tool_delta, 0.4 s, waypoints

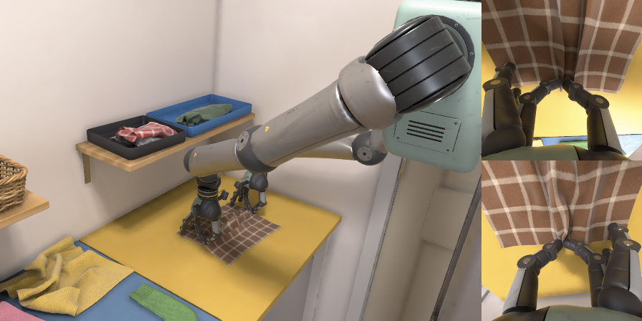R 101 724 1226, 1 100 -1, -76 1 65, 0, tips 0 -7 145, 23 78 145, 0 10 146, -23 77 145. L -48 725 1030, 1 100 -1, 77 -1 -64, 0, tips 0 10 144, 23 -78 145, 0 -8 146, -23 -78 145. Base. Camera 1549, 3 41 91, 100 -8 0

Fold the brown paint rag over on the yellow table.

R500499460t500521488i500500500m500468481r500501500 L500500460500500500500t500481490i500500500m500530482r500500500 B500500500
